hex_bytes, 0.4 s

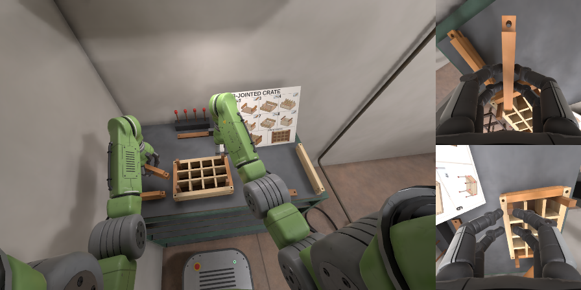R 16 642 441, -1 100 0, 3 0 -100, 14, tips 19 -15 146, 18 15 146, -18 16 147, -18 -15 146. L -291 662 357, -1 100 0, 38 0 92, 12, tips 18 13 146, 18 -14 146, -18 -14 146, -18 14 146. Base. Head -6 54. Camera 797, 0 81 59, 100 0 0

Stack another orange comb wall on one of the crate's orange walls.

8067F87F780D81381AE378008008008008008008008008008008008006D183B8077E87F2B9DFFF800800800800800800800800800800800800800800800800800
